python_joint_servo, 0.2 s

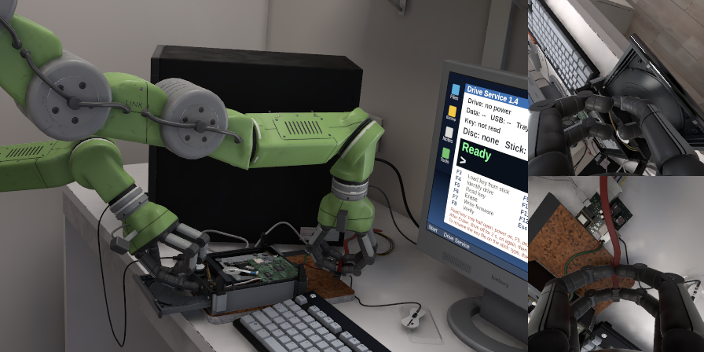R joints -1 42 22 23 37 -98 77, 690 -163 784, 10 11 -99, 68 -73 -2, 0, tips 18 -9 130, 18 6 130, -18 11 132, -18 -12 132. L joints -44 -27 39 91 160 72 150, 418 -126 787, 48 -47 -74, -40 63 -66, 0, tips 0 0 147, 18 -11 108, -18 -11 108, -18 11 108. Torso joints 661. Camera -30 -1055 1304, 50 81 -30, 86 -50 7
right.servo_j([-0.010, 0.739, 0.386, 0.405, 0.640, -1.718, 1.346])
right.gripper.move(0.000)
right.move_thumb(0.018, -0.009, 0.130)
right.move_index(0.018, 0.006, 0.130)
right.move_middle(-0.018, 0.011, 0.132)
right.move_ring(-0.018, -0.012, 0.132)
left.servo_j([-0.766, -0.476, 0.682, 1.593, 2.796, 1.248, 2.619])
left.gripper.move(0.000)
left.move_thumb(0.000, 0.000, 0.147)
left.move_index(0.018, -0.011, 0.108)
left.move_middle(-0.018, -0.011, 0.108)
left.move_ring(-0.018, 0.011, 0.108)
torso.move(0.661)

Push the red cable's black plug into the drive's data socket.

right.servo_j([-0.025, 0.685, 0.416, 0.458, 0.632, -1.758, 1.532])
right.move_thumb(0.018, -0.009, 0.131)
right.move_index(0.018, 0.006, 0.131)
right.move_middle(-0.018, 0.006, 0.130)
right.move_ring(-0.018, -0.008, 0.130)
left.servo_j([-0.766, -0.473, 0.675, 1.588, 2.800, 1.236, 2.623])
left.move_thumb(0.000, -0.001, 0.147)
left.move_index(0.018, -0.012, 0.109)
left.move_middle(-0.018, -0.011, 0.109)
left.move_ring(-0.018, 0.011, 0.109)
torso.move(0.664)
